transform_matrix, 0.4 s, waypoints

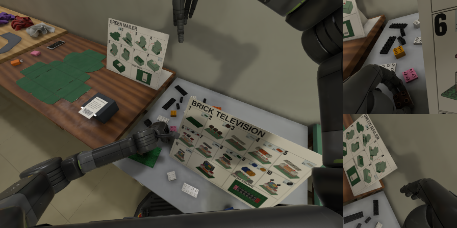R 559 -63 436, 0 0 -100, 100 0 0, 96, tips 15 -12 123, 21 106 124, 4 106 125, -13 107 122, -28 104 102. L 393 -2 20, -1 -26 -97, -100 6 0, 26, tips 15 -28 124, 23 -69 125, 6 -68 125, -10 -40 62, -21 -39 56. Base. Camera 86 -5 635, 58 -4 -81, -7 -100 0
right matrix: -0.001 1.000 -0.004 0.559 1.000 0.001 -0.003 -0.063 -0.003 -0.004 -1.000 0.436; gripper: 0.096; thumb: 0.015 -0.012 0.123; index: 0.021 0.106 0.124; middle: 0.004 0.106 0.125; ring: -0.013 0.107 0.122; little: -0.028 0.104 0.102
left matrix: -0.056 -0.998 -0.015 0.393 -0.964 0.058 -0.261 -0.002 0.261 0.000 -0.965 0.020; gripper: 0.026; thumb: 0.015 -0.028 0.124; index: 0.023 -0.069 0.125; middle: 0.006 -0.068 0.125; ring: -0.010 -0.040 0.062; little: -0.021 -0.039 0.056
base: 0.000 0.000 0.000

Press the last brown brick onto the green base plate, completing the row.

right matrix: 0.000 1.000 -0.001 0.559 1.000 0.000 -0.001 -0.063 -0.001 -0.001 -1.000 0.436
left matrix: -0.054 -0.998 -0.010 0.391 -0.966 0.055 -0.251 -0.001 0.251 -0.004 -0.968 0.049; gripper: 0.011; thumb: 0.018 -0.056 0.113; index: 0.022 -0.053 0.120; middle: 0.005 -0.052 0.119; ring: -0.010 -0.040 0.058; little: -0.021 -0.040 0.054
base: 0.000 0.000 0.001
